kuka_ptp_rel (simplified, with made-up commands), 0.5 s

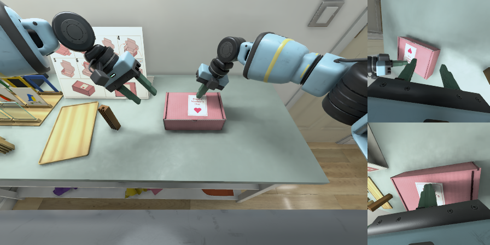R joints 117 20 -96 64 109 -66 40, 639 -66 888, 4 40 -91, 1 -92 -40, 0. L joints 132 44 -103 99 122 -60 47, 527 124 984, 0 -54 -84, -1 84 -54, 60. Torso joints 390. Base. Head 0 53. Camera 194 0 1285, 60 0 -80, 0 -100 0

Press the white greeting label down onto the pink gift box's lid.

L: PTP_REL {A1 0.57, A2 0.35, A3 0.02, A4 -0.17, A5 -0.51, A6 -1.87, A7 -0.40}
